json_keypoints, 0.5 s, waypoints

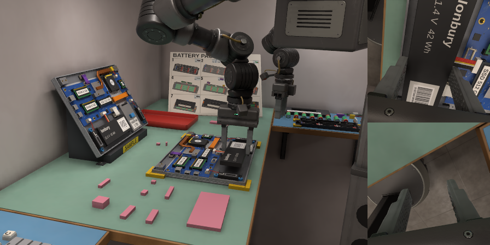R 267 -323 898, 0 0 -100, 5 -100 0, 50. L 249 77 876, 0 0 -100, 95 31 0, 57. Base. Camera -176 976 1222, 54 -80 -27, -82 -57 3
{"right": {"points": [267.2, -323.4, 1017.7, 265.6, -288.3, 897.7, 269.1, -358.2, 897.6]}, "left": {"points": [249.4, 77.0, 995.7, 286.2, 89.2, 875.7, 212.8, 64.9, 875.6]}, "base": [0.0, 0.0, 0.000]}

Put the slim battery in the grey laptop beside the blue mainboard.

{"right": {"points": [267.1, -323.2, 1017.7, 266.1, -288.2, 897.7, 268.5, -358.1, 897.7]}, "left": {"points": [245.0, 75.5, 973.6, 280.4, 87.6, 854.7, 216.5, 66.0, 852.6]}}
